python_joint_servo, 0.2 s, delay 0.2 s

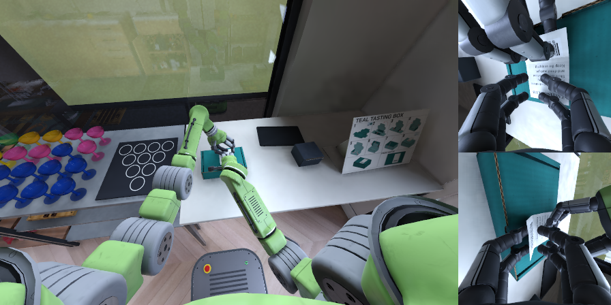R joints -27 -24 45 96 7 -90 51, 537 -53 857, 71 1 -70, 70 1 71, 12, tips 18 -15 147, 18 12 146, -18 12 146, -18 -15 147. L joints -14 37 30 32 72 -121 -40, 606 -66 852, -13 -48 -87, 14 86 -50, 19, tips 18 17 146, 18 -18 147, -18 -18 147, -18 15 146. Torso joints 641. Base. Head -7 52. Camera 105 -9 1481, 62 -7 -78, -12 -99 0
right.servo_j([-0.473, -0.424, 0.784, 1.678, 0.131, -1.571, 0.883])
right.gripper.move(0.012)
right.move_thumb(0.018, -0.015, 0.147)
right.move_index(0.018, 0.012, 0.146)
right.move_middle(-0.018, 0.012, 0.146)
right.move_ring(-0.018, -0.015, 0.147)
left.servo_j([-0.250, 0.638, 0.531, 0.553, 1.249, -2.111, -0.700])
left.gripper.move(0.019)
left.move_thumb(0.018, 0.017, 0.146)
left.move_index(0.018, -0.018, 0.147)
left.move_middle(-0.018, -0.018, 0.147)
left.move_ring(-0.018, 0.015, 0.146)
torso.move(0.641)
base.move(0.000, 0.000, 0.000)
head.move(-0.119, 0.902)

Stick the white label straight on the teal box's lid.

right.servo_j([-0.473, -0.425, 0.788, 1.680, 0.135, -1.577, 0.884])
right.gripper.move(0.028)
right.move_thumb(0.018, -0.025, 0.146)
right.move_index(0.018, 0.018, 0.146)
right.move_middle(-0.018, 0.016, 0.146)
right.move_ring(-0.018, -0.024, 0.146)
left.servo_j([-0.248, 0.646, 0.510, 0.546, 1.242, -2.098, -0.714])
left.gripper.move(0.029)
left.move_thumb(0.018, 0.027, 0.149)
left.move_ring(-0.018, 0.033, 0.150)
head.move(-0.117, 0.901)
